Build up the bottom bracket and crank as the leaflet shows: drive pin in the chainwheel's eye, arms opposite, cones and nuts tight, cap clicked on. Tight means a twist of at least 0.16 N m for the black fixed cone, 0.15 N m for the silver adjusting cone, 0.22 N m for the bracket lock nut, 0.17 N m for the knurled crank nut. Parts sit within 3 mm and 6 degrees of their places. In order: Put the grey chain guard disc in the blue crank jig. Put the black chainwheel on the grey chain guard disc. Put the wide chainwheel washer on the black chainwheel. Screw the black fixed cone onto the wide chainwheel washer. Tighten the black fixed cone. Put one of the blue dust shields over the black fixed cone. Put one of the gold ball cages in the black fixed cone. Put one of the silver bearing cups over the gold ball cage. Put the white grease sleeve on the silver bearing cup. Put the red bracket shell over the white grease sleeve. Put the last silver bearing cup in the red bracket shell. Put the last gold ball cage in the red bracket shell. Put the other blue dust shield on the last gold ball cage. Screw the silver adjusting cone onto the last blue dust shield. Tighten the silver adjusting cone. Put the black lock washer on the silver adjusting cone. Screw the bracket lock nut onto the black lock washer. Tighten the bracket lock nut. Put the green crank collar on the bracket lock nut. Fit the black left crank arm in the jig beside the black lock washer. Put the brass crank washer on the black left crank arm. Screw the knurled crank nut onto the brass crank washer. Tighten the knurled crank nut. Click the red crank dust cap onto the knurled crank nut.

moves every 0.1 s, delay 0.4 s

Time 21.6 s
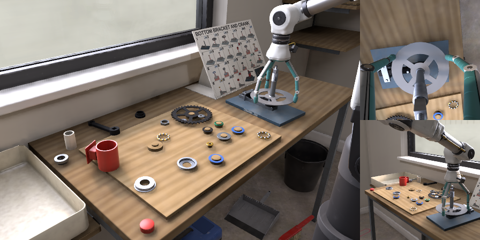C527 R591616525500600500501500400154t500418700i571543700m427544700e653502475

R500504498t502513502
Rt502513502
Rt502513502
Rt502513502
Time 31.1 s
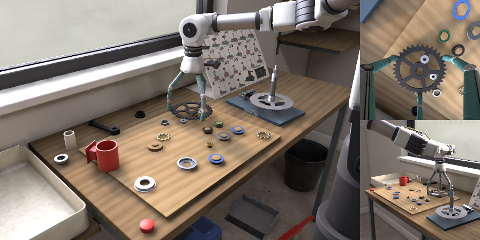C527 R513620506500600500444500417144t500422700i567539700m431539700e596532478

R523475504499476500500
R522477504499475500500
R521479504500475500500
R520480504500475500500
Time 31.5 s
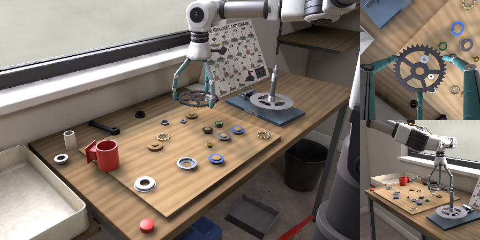C527 R519609507500600501456501410144t500422700i567538700m432540700e603527481

R519481503500475500500
R517481503500475500500
R517482503500476500500
R516483502500476500500i481490502m519488503
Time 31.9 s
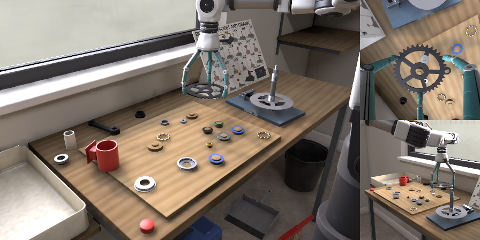C527 R526602509500600500483500401144t500422700i568538700m432540700e611522482

R517483502500476500500
R516483502500475500500
R516483502500475499500
R515484502500475500500
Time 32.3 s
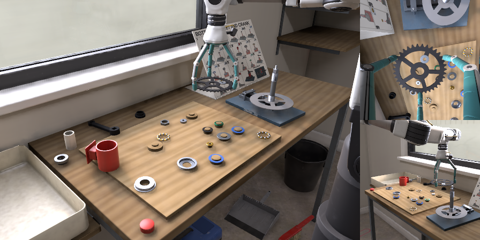C527 R532597511500600500511500401144t500422700i568538700m432540700e617518483

R515484502500475500500
R515484503500476500500
R515484503500476500500
R515485502500475500500
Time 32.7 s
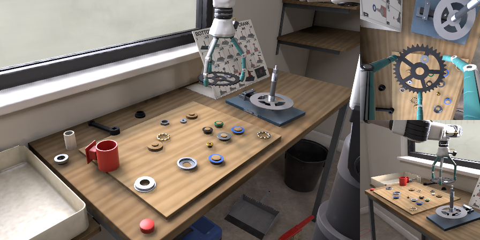C527 R538592512500600500539500408144t500422700i567539700m432540700e622515483

R516485502500475500500
R516486502500475500500
R517486502500476500500
R517487502500475500500
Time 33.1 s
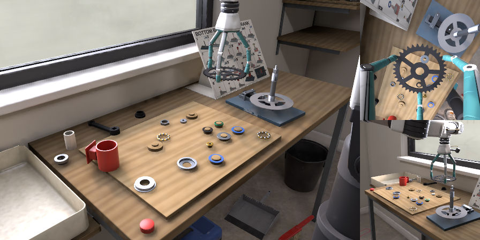C527 R542588513500600500560500420144t500422700i567539700m432540700e626512483

R517488503500475500500
R518489503500475500500
R518490503500476500500
R519492503501476500500
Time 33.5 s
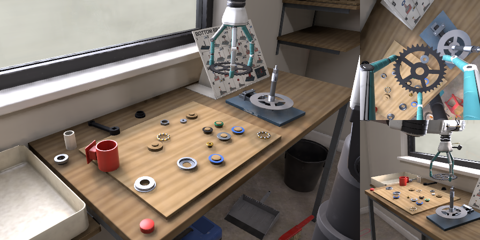C527 R548584514500600500582500443144t500422700i567539700m432540700e631509483

R519493503501476500500m520490502
R520494503500475500500
R520495503500475500500
R521496504500475500500
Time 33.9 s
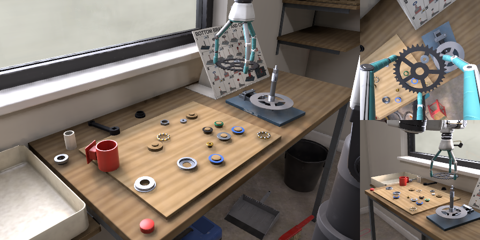C527 R554581516500600499595500469144t500422700i567539700m432540700e635506482

R521497504500475500500
R522498504500476500500
R522498504500476500500
R523498504500476500500
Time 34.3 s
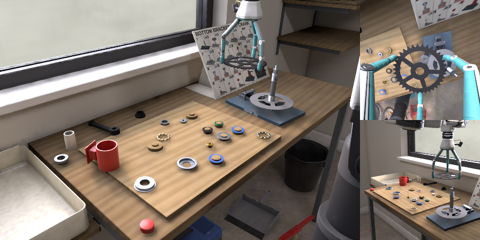C527 R560580517500600500600500497144t500422700i567539700m432540700e641503481

R524498504500475500500
R525498504500475500500
R525499505500475500500
R527499505500475500500
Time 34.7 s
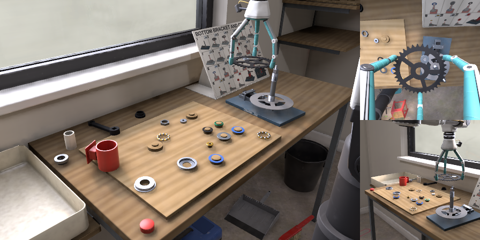C527 R567580519500600500597500525144t500422700i567539700m432540700e646500479

R529499506500476500500t501514502m519488502
R530499506501476500500
R530499506501478500500
R526499505500482500500
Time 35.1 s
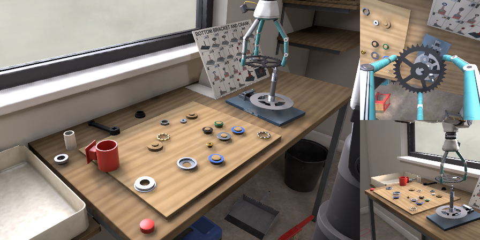C527 R575580521500600500586500552144t500422700i567539700m432540700e651497476

R521498504500487500500
R513498502500492500500
hold
hold
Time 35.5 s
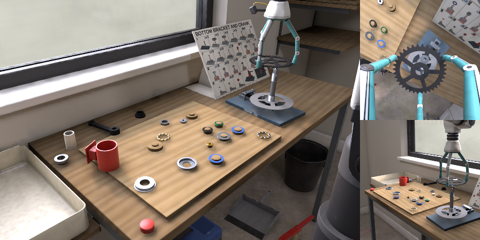C527 R585581523500600500569500573144t500422700i567539700m432540700e657492473

hold
hold
R502507498
R503517498
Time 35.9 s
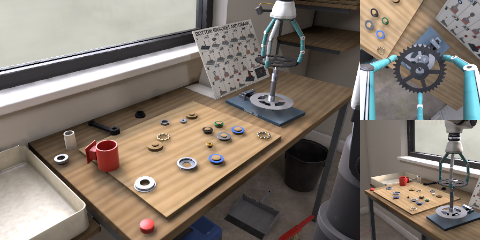C527 R590581525500600500562500579144t500422700i567539700m432540700e659490472

R503531498
R501540498
R500547498
R500550498
R500549498t501515502i482489502m520490502
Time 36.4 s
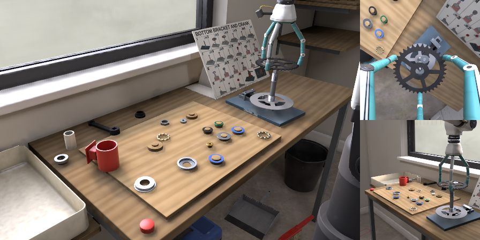C527 R590584524500600500562500579144t500422700i567539700m432540700e659490472

R501545498501501501500
R500536498
R500527498501502500500
R500516498500506500500
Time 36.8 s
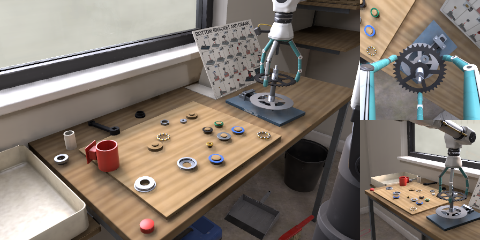C527 R590600525500600500562500579144t500422700i567539700m432540700e657494473

R500508498500511500500
R500502498500515500500
R500500498501516500500t501514502i481490502m518488502
R500500498501517500500
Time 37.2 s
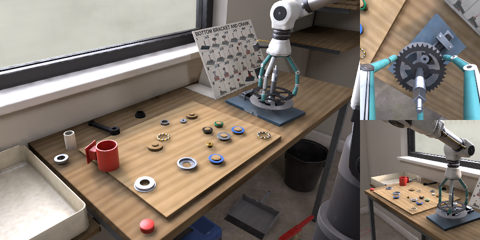C527 R590613524500600500563500578144t500422700i568539700m432540700e654499475

R500501499500517500500t501515502
R500500499500518500500
R500500498500516500500
R500501498500512500500
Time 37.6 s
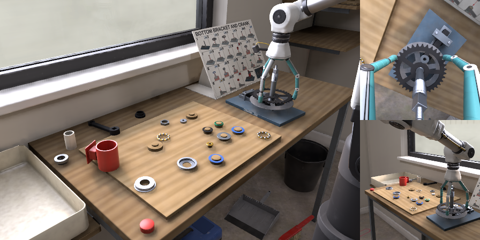C527 R590615524500600500575500567144t500422700i567539700m432540700e653501475

R500502498
R500502498
R500501498t501515502i482489502m519490502
R500500498t501515502
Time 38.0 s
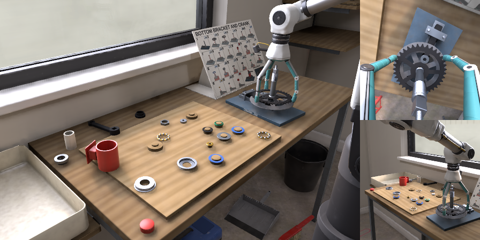C527 R590616524500600500586500551144t500422700i567539700m432540700e653501475

Rt501515502
Rt501514502m519489502
Rt501514502
Rt501515502
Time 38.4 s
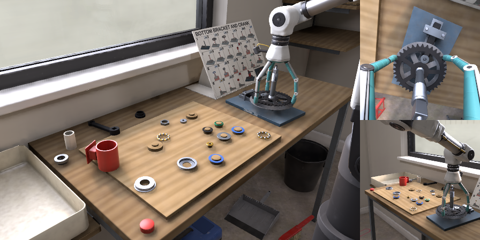C527 R590617524500600500588500548144t500422700i567539700m432540700e653502475

Rt501515502i481490502
Rt501515502
R500499499500501500500t501515502
Rt501515502
R500500498500500500500t501514502
Rt501514502
R500499498501501500500t501514502
R500499498t501515502
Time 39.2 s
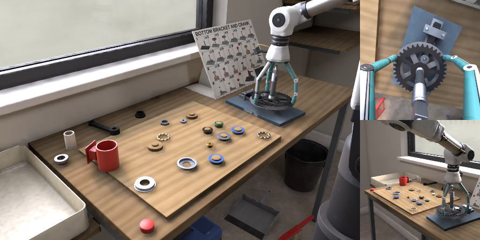C527 R590617524500600500588500548144t500422700i567539700m432540700e652502475

Rt502515502
R501500499500500500500t502514502
Rt502514502
Rt502515502
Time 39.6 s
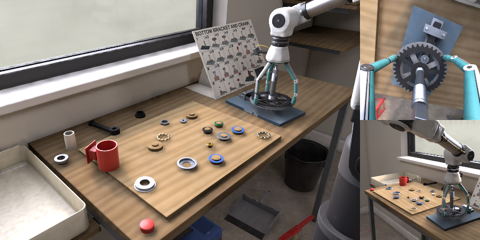C527 R590618524500600500588500547144t500422700i567539700m432540700e652503475

R500500498t502515502i482490502
Rt502515502m518489502
Rt502515502
Rt502515502
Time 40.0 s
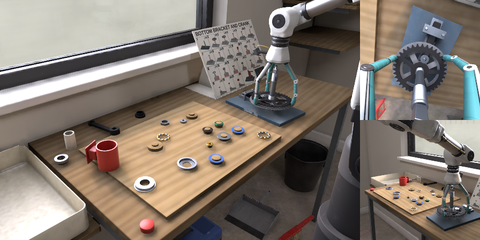C527 R590618524500600500588500547144t500422700i567539700m432540700e652503475

Rt502515502
R500498499t502515502
Rt502515502i482491502
Rt502515502
Rt502515502i482490502
Rt502515502
Rt502515502
Rt502515502
Rt502515502
Rt502514502m518490502
Rt501507501i492496501m508495501
Rt500499500i501500500m499500500
Ri501501500
Rt500499500i501501500m499501500
Rt500498500i502501500m498501500
R500499498t500497500i503502500m497502500
Rt500491500i507504500m493504500
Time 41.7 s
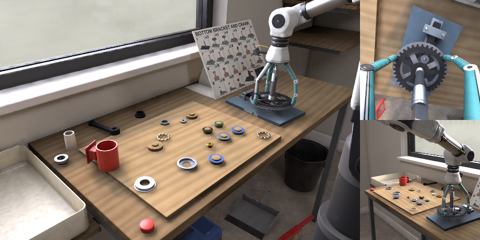C527 R590618525500600500588500547147t500421700i568540700m430541700e652503475

Ri507504500
hold
hold
R500494498
R500487498
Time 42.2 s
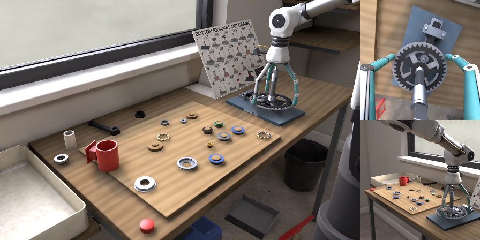C527 R590618525500600500588500547161t500413700i574543700m424544700e652503475

R500481498
R500478498
R501482498
R500488499
hold
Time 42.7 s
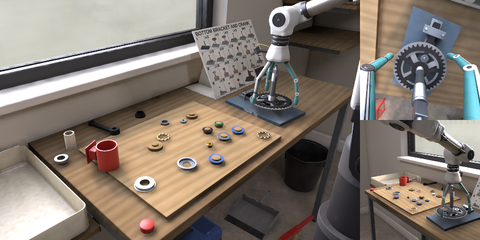C527 R590616524500600500588500547166t500411700i577545700m422545700e653502475

hold
hold
Ri501500500
Rt500506500i496497500m505497500
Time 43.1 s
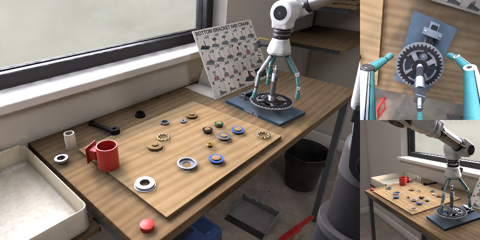C527 R590611524500600500588500547166t500411700i577545700m422545700e654499474

Rt500511500i491494500m510494500
Rt500511500i491495500m510494500
Rt500511500i491495500m510494500
Rt500511500i491495500m510494500
Rt500511500i491495500m510494500
Rt500511500i491495500m510494500
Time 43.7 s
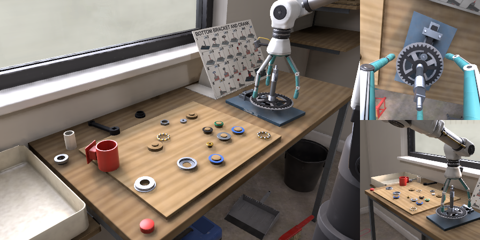C527 R590611524500600500588500547158t500415700i575543700m426543700e654499475

Rt500511500i491495500m510494500
Rt500511500i491495500m510494500
Rt500511500i490494500m510494500
Rt500512500i490494500m510494500
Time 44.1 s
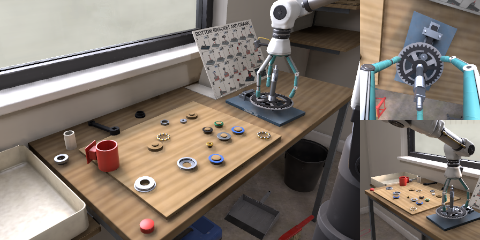C527 R590611524500600500588500547124t500433700i561535700m442534700e654499475

Rt500512500i490494500m510494500
Rt500512500i490494500m510494500
Rt500505500i490494500m509495500
Rt500505500i491495500m505498500
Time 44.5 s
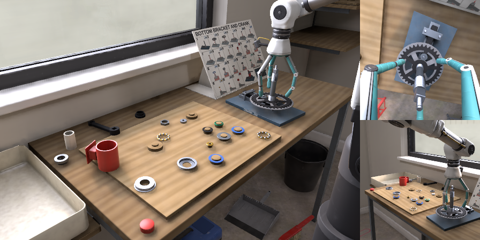C527 R590611524500600500588500547095t500447700i549528700m454526700e654499475

Rt500504500i495497500m503498500
Rt500506499i494497499m507496499
Rt500517496i480489494m521487494
Rt500499500i499500500m499500500
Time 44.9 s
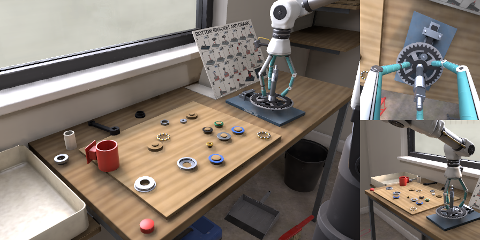C527 R590611524500600500588500547066t500462700i536521700m467519700e654499475

Rt500494501i506503501
Rt500491502m488507503
hold
hold
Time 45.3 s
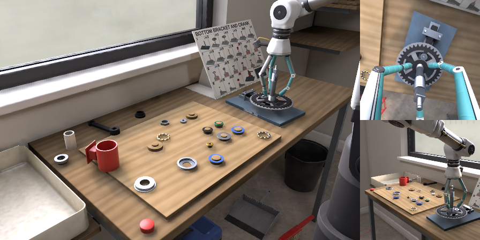C527 R590611524500600500588500547042t500471698i524514698m478513698e654499475

hold
hold
hold
R500492498
R500481498
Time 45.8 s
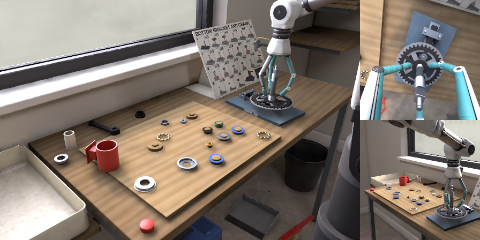C527 R590611524500600500588500547056t500465700i530517699m470517700e654499475

R500464498
R500449498
R500438498
R500432498
R495436492
R486445482
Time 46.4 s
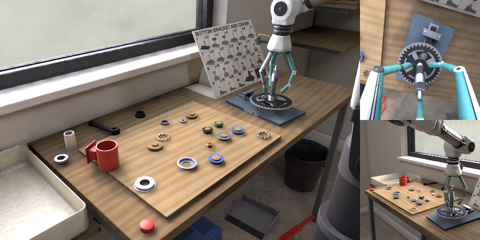C527 R590607524500600500588500547056t500465700i530517699m470517700e655497474

R474465469
R464486457
R458506451
R457520450
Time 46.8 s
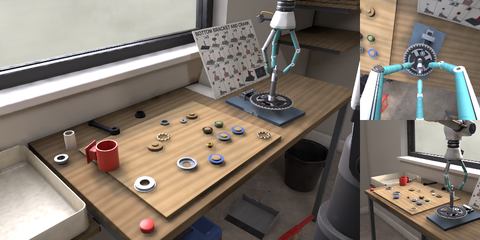C527 R590586524500600500588500547056t500465700i530517699m470517700e659490472

R458528451
R460533452499501500500
R460535452
R460535452
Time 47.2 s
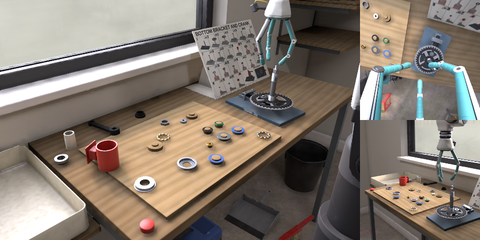C527 R580579513500600500588500547056t500465700i530517699m470517700e658491473

R460533451500501500500e469531509
R459532451
R459530450
R459530450
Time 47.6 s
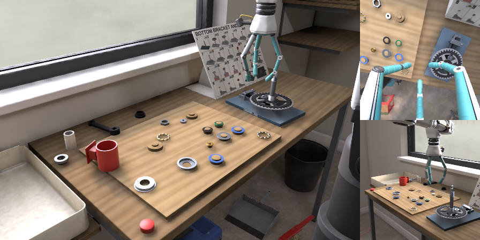C527 R566589497500600500589500546056t500465700i530517699m470517700e650500476

R461531453
R465532458
R474532468
R484529480
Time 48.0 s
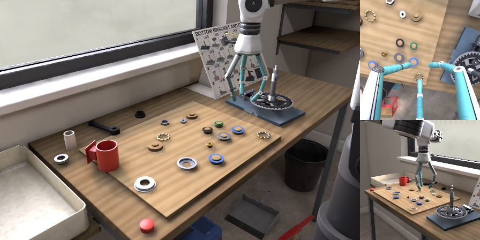C527 R552601482501600500589500545056t500465700i530517699m470517700e639511479

R493522489
hold
hold
R500500499
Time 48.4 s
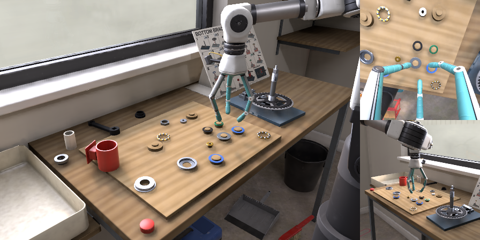C527 R540611468501600500589500545056t500465700i530517699m470517700e626523480

hold
hold
R500506500
R499514501
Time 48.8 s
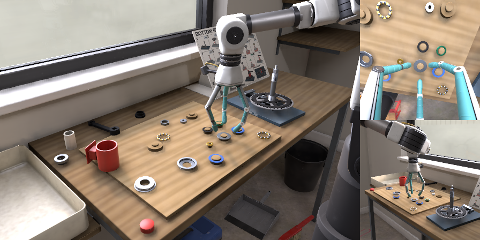C527 R538617466500600500589500545056t500465700i530517699m470517700e624527479

R499519501
R499519500
R500518499
R500516498
R500510499
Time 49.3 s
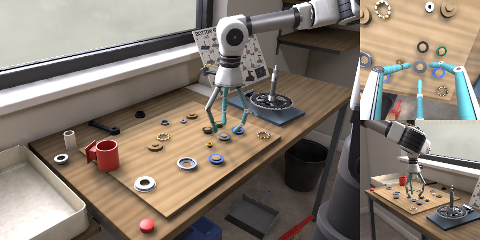C527 R538619466500600500589500545056t500465700i530517699m470517700e624527479

hold
R500501499
Ri500500501
hold
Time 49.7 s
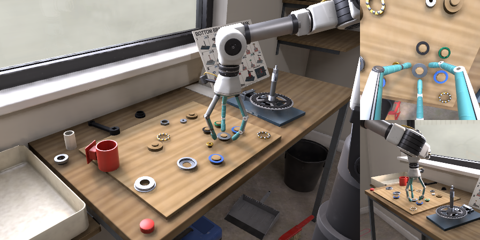C527 R538626467500600500589500545056t500465700i530517699m470517700e623530478

hold
R501498499i501500501
R501496499
hold
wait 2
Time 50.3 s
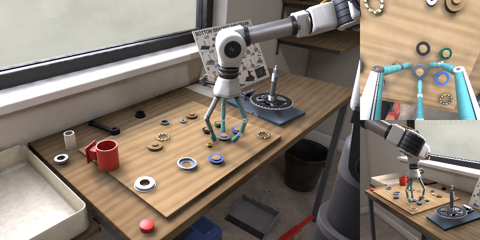C527 R538627467500600500589500545056t500466700i529517699m470517699e622530477

Ri500500499
hold
hold
hold
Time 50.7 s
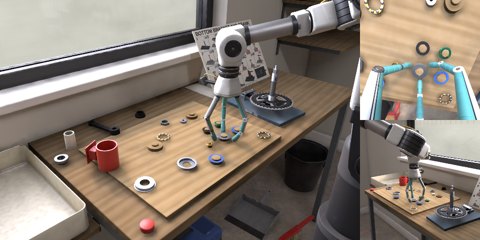C527 R538626467500600500589500545056t500466700i530517700m470517700e623530477

R499498498
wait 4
Rt500505500i496498500m505498500
hold
Rt500505500i496498500m505498500
Rt500504500i496498500m504498500
Ri498499500
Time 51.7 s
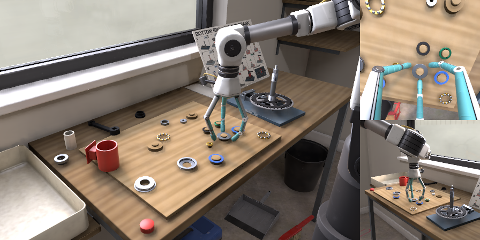C527 R537626467500600500589500545056t500466700i530517699m470517700e622530478

Rt500507499i492496499m508495498
Rt500508498i490494498m511493497
hold
Rt500506498i494496498m507495498
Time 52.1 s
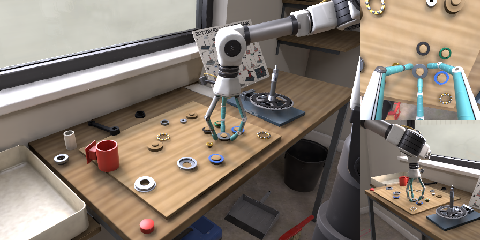C527 R537626467500600500589500545046t500471700i526515699m475515700e622530478

Rt500504499i496497499m505496499
Rt500503499i497497499m504497499
Rt500506499i494495498m507495498
R501498499t500507498i492495497m508494497
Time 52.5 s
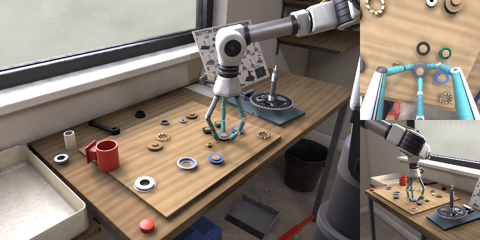C527 R537626467500600500589500545039t500474699i523514699m478513699e622530478

R501495499m509494497
R500491499t500508498i492495498
R500486499
R500481499
